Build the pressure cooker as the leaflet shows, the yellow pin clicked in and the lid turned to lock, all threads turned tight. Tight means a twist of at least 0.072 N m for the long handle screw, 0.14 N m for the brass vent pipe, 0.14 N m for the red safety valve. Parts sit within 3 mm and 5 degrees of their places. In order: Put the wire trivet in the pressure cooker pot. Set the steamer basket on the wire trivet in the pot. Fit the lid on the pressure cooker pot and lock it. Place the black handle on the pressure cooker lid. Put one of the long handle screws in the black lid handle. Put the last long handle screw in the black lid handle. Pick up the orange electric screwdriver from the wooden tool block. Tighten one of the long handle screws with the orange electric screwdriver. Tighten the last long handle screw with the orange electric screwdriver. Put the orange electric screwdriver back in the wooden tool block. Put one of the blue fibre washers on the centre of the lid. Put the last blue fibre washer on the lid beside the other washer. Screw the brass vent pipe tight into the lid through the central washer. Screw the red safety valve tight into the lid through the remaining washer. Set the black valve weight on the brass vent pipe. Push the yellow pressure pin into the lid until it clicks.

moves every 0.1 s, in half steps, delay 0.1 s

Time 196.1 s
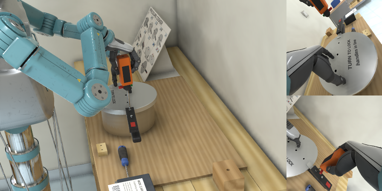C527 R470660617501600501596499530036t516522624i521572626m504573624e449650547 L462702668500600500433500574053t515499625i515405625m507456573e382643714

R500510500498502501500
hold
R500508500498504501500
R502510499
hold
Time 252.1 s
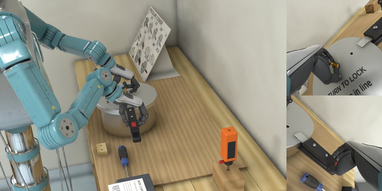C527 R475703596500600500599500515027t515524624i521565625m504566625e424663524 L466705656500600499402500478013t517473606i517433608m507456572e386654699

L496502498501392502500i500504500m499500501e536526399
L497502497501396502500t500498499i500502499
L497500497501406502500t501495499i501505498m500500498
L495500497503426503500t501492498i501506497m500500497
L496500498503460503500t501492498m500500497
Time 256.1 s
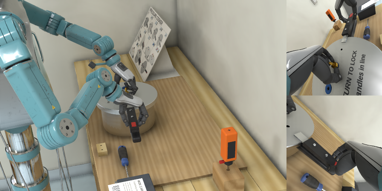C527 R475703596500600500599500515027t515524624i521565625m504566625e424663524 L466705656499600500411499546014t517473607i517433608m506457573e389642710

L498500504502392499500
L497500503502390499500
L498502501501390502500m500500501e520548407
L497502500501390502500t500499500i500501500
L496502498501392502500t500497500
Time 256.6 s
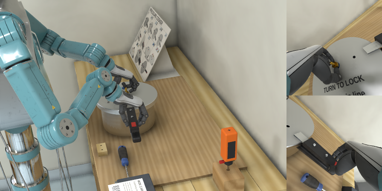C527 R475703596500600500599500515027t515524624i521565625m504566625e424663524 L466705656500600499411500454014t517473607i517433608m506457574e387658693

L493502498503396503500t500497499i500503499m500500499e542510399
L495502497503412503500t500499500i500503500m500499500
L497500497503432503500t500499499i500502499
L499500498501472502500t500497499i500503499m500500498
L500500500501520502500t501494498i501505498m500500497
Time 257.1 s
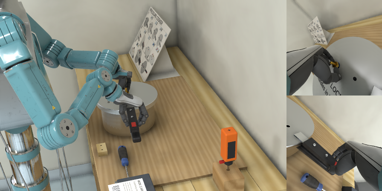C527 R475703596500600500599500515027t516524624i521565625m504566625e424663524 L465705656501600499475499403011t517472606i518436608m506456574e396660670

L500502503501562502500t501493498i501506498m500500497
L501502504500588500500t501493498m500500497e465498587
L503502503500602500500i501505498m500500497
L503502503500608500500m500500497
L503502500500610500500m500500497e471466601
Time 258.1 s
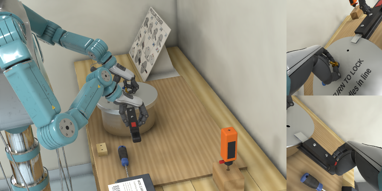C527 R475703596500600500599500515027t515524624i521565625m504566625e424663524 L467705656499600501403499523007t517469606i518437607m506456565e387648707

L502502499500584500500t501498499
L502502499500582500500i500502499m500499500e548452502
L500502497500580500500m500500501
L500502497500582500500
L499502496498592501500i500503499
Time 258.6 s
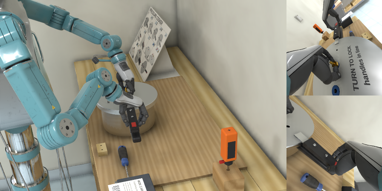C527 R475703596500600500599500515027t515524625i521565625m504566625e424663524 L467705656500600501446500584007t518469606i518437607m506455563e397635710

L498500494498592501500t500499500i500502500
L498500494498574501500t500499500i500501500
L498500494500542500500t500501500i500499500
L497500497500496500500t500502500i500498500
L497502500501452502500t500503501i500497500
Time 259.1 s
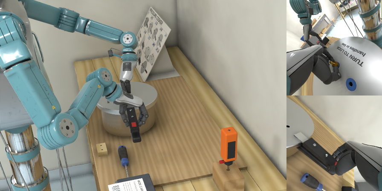C527 R475703596500600500599500515027t515524625i521565625m504566625e424663524 L467705655500600499509501600008t518469606i518437607m506455564e409635698

L498502501501422502500t500502500e450500559
L500500503500410500500
L498500504500412500500t500501499m500501503
L498500501500418500500m500500506e450520528
L499500498499418498500t499501500i499499500m500500506
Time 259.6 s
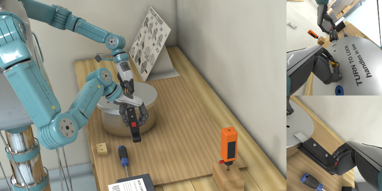C527 R475703596500600500599500515027t515524625i521565625m504566625e424663524 L467706656500600501448499585012t518472606i518434607m506456565e398634710

L498500501499416498500m500500506
L500498503499416498500m500500502
L500500503500408500500m500500503
L500500503500398500500m500500502
L500500503502392499500
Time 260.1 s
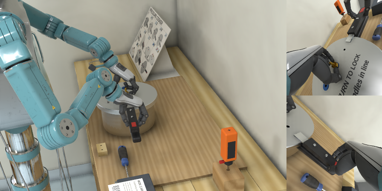C527 R475703596500600500599500515027t515524625i521565625m504566625e424663524 L466706656499600500403499525013t517473606i517433607m506456572e387646708

L498500504502390499500
L497500503501390502500
L496502501501390502500t500498500i500502500m500500501
L496502498501394502500t500499500i500501500e539518396
L495502497503400503500t501497499i501503499m500500499
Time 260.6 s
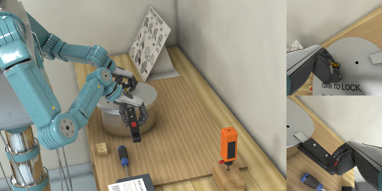C527 R475703596500600500599500515027t515524625i521565625m504566625e424663524 L466705657501600499426499433013t517473606i517433607m506456574e389660686

L497500497503418503500t501495498i501505498m500500497
L497502497501440502500t501493498i501506498
L499500498501486502500m500500497
L501500502501534502500t501493498i500504499m500500497
L503502503501572502500m500500497e473502571
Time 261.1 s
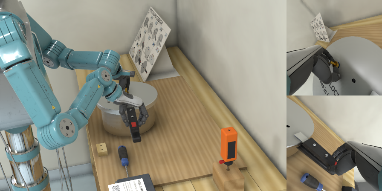C527 R475703596500600500599500515027t515524625i521566625m504566625e424663524 L465705656500600499476499403008t517470606i518437606m506456571e396660669

L503502503500592500500i501505499m500500497
L504502502500604500500i501505498m500500497
L504502502500608500500m500500497e468474603
L503502500501610502500m500500497
L504502499500610503500m500500497
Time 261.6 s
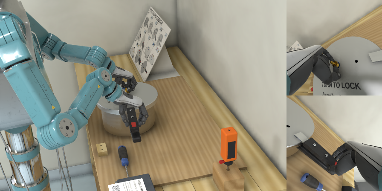C527 R475703596500600500599500514027t515524625i521566625m504566625e424663524 L466705656501600500413501450007t517469606i518437607m506456566e387658691

L503504497498610501500t500495498i501504498m500499498e500440580
L502504496498608501500t500496498m500499498
L499504496498600501500
L499502496498588501500
L499502496498582501500t501495498i501506498
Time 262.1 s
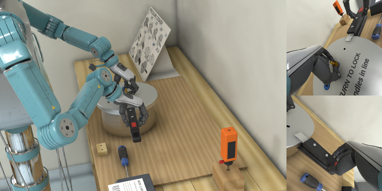C527 R475703595500600500599500514027t515524625i521566625m504566625e424663524 L467705656500600501410499544008t517468605i518436607m506455563e389643710

L500502497500582500500t501494498i501507498
L500502497500580500500
L500502497500586500500
L499502496500594500500t500495498i501506498
L498502494498586501500t500497499i500503499
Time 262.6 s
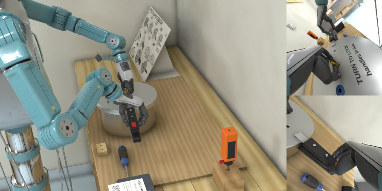C527 R475703596500600500599500515027t515524625i521566625m504566625e424663524 L467705656500600501465499594008t518469606i518437607m506455562e400636707

L498502494498568501500t499500500i500499500e551490446
L496502495500544500500t500501500
Lt500502500i500498500
L497500500t500503500i500497500
Li500498500
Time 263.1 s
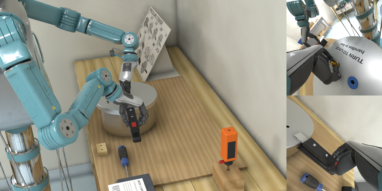C527 R475703596500600500599500515027t515524625i521566625m504566625e424663524 L467706655500600500515500599009t517470606i518436607m506455562e410634697

hold
L500500500500488500500t500501500m500501502
L500500500500468500500t500501500m500501506
L500500503500444500500
L501502504500422500500m500500506
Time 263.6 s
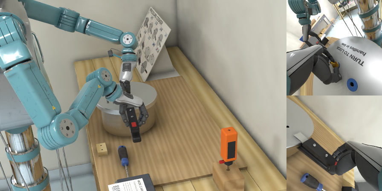C527 R475703596500600500599500515027t515524625i521566625m504566625e424663524 L467706655500600500505500600013t517473606i518434607m506456565e408635699

L501502504500414500500m500500504
Rt503520495m500495498 L500500503500416500500m500500504
L497500500498418501500m500500503e453514528
L496500498497416500500i500499501m500500503e441550504
L498500501499414498500t500498501i500501501e441568484
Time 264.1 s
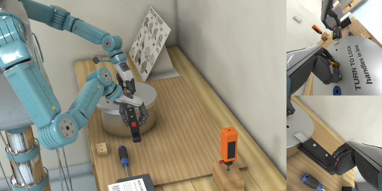C527 R475703596500600500599500515027t515524625i521565625m504566625e424663524 L467706656499600501437499578013t517473606i518434607m506456572e395636711

L499500506500410500500t500499500
L501500504500410500500t500497499i500503499m500500499
L503500503502424499500t500495498i500505498m500500497
L501500504502446499500t501492498i501507497
L501500502502486499500t501493498m500500497
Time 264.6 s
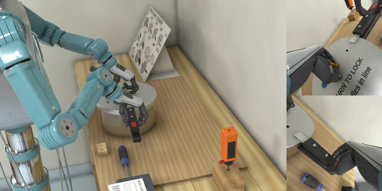C527 R475703596500600500599500515027t515524625i521565625m504566625e424663524 L466706656500600499401500512010t517471606i518436607m506456573e384652704

L503500500501528502500t501493498i501504499m500500497
L503502497501562502500m500500497
L503502497501582502500i501505498m500500497
L500502497500588500500m500500497
L502502499498586501500t500496498i500503499m500500497
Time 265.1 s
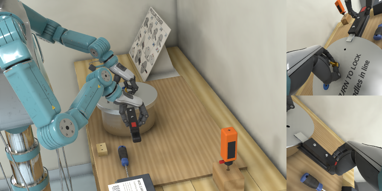C527 R475703596500600500599500515027t515524625i521565625m504566625e424663524 L467705656500600500409500541006t517468606i518438607m506456568e387647708

L502502499498586501500t500497499i500502499m500500497
L500502497500586500500t500498499i500502500m500499498
L500502497500586500500t500499500i500501500m500499500
L499502496500588500500m500500502
L499502496500584500500i500501500m500500501
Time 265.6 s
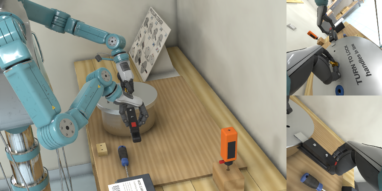C527 R475703596500600500599500515027t515524625i521565625m504566625e424663524 L467706656500600500464500593007t518468606i518438607m506456564e399638707

L499500496500568500500t500500499i500501500m500500499
L499500496500546500500t500501500i500499500
L497500497500524500500t500501500i500498500
L499502498t499502500i500497499
Lt499503501
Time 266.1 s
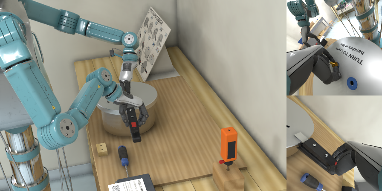C527 R475703596500600500599500515027t515524625i521565625m504566625e424663524 L467705655500600499515501599009t518470606i518437607m507455564e409636696

Lt499503500i500498500
hold
hold
Lm500501504
Lm500500506
Li499499501m500500506
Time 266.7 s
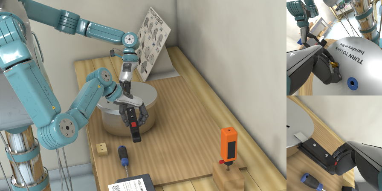C527 R475703596500600500599500515027t515524625i521565625m504566625e424663524 L467706655500600500516500599013t517473606i518434607m507456565e410636695

Lm500500506
L500500500500494500500
L500500503500480500500m500500503e486498521
L501500504500466500500
L501500504500456500500
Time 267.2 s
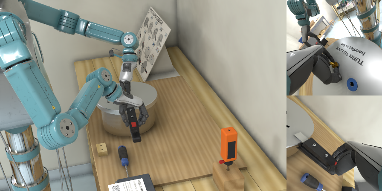C527 R475703596500600500599500515027t515524625i521565625m504566625e424663524 L467706655500600500509500600013t517473606i517433608m507456573e408636697

L500500503500444500500
L501500504500426500500
L500502503500412500500
L499500498497408500500e439530526
L499498498497408500500e432560499
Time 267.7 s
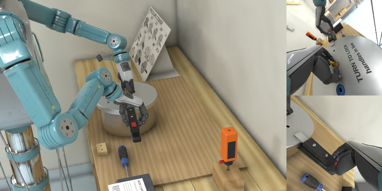C527 R475703596500600500599500515027t515524625i521565625m504566625e424663524 L467706656500600501453499588013t517473606i517433608m507456574e397638708

L498498504500406500500
L499500506500404500500
L501500504502402499500
L500502503503400500500
L498500501500402500500
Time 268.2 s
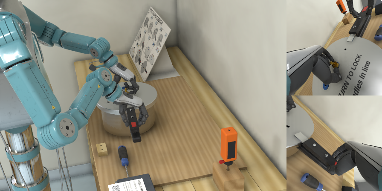C527 R475703596500600500599500515027t515524625i521565625m504566625e424663524 L467706657500600499402500522013t517473606i517433608m507456574e383652704

L497500503500408500500
L497502503501424502500
L497502500504444502500
L499502498503470500500
hold
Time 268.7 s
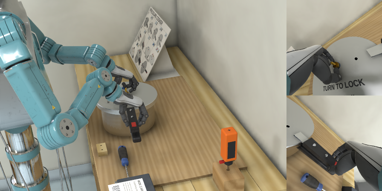C527 R475703596500600500599500515027t515524625i521565625m504566625e424663524 L466705657500600499413500451014t517473606i517433608m507456574e383663686

hold
Lt500497500i500503500
Lt501495500i501505500
Li501505500
Rt501521494 Lt500501500i501505500
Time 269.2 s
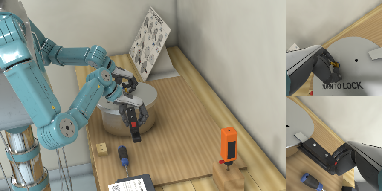C527 R475703596500600500599500515027t515524625i521565625m504566625e424663524 L466706657501600500415501447011t517471606i517435608m507456574e383663684

Li501505500
Li500505500
Lt500496498i500504497
Lt501489496i501508495m500500497
Lt502485494i503511492
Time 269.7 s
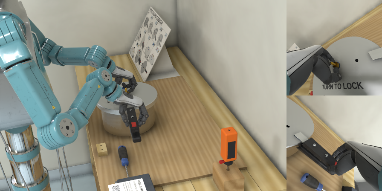C527 R475703596500600500599500515027t515524625i521566625m504566625e424663524 L466706657501600500415500447007t517471606i518441608m507456574e383663684

Lm500500497
Lt501486494i502515492m500500497
Lm500500497
Lt501486493m500500497
L500502497498504501500
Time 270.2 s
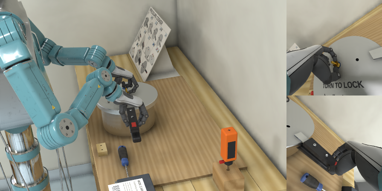C527 R475703596500600500599500514027t515524625i521566625m504566625e424663524 L466705657501600500415501447005t516469607i528441609m507456568e383663685

L500502497498520501500t504486493i493514491m500500497
L503502497500538500500
L502502499500548500500
L501502502500552500500t504487492m500500497
L501502502500554500500
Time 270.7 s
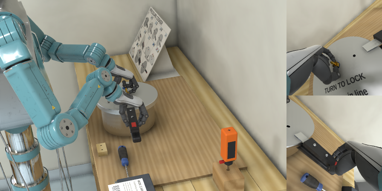C527 R475703596500600500599500514027t515524625i521566625m504566625e424663524 L466705657500600499404500472005t517468607i521439609m507456565e382661690

L500504500500552500500
L500504500500552500500
L500502500501552502500
L502502499501552502500
L500504497500552500500e518464535
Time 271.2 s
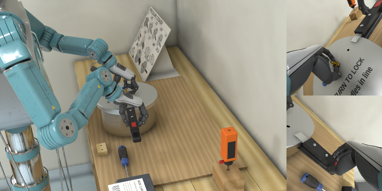C527 R475703596500600500599500514027t515524625i521566625m504566625e424663524 L467705657500600500402500520006t519469607i520439609m507456563e382655701

L500504497500552500500
L499504496501554502500
L497504497501554502500
L497504497498552501500
R500500500 L500500500500480500500
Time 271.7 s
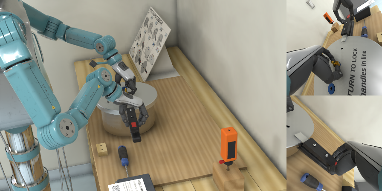C527 R475703596500600500599500514027t515524625i521565625m504566625e424663524 L467705657501600500422500562007t523469607i520439609m507456563e388646708

hold
hold
hold
hold
hold
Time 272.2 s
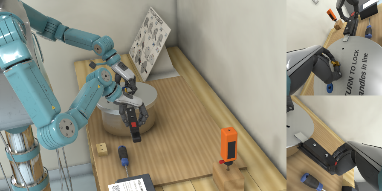C527 R475703596500600500599500515027t515524625i521566625m504566625e424663524 L467705657501600500414500551007t521469607i520439609m507456563e387646708

L500502497500514500500
L500502497500526503500
L500504497500532503500
L499502496500530500500
L497502497500520500500t496486493i501516490m500499500
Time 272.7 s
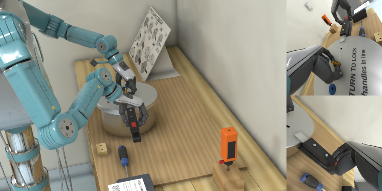C527 R475703595500600500599500514027t515524625i521565625m504566625e424663524 L468705657500600500424500565007t523470607i520439609m507456563e389644709

hold
hold
hold
hold
hold
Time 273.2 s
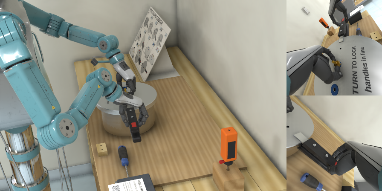C527 R475703595500600500599500514027t514524625i521565625m504566625e424663524 L468705657500600500428500569008t522470607i522439610m507455563e390643709

Rt503520494 L500500500500500500500
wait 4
Lt498492496i499510494
Lt500499500i500501500
Lt500501500i500499500
Lt501502500i501498500
Lt500503500i500497500
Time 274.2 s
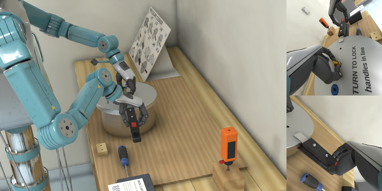C527 R475703595500600500599500515027t515524624i521565625m504566625e424663524 L468705657500600500428500569008t521470608i522439610m507455563e390643709

Lt500504501i500497500
Lt498507500i498493499m500501504
Lt497505500m500502507
Lt497501498i497496498m500502508
Lt498497499i497500499m500500506
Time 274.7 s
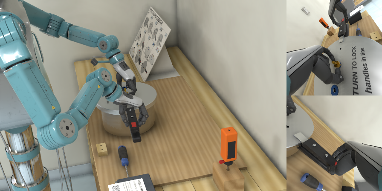C527 R475703596500600500599500515027t515524624i521565625m504566625e424663524 L468705656500600500428500569018t519478608i520431609m507457568e390643709

L500492500m500499505
L499474498501502502500i498501500
L497458500
L497452500500498500500
L496454508500490500500t499501500i500498500
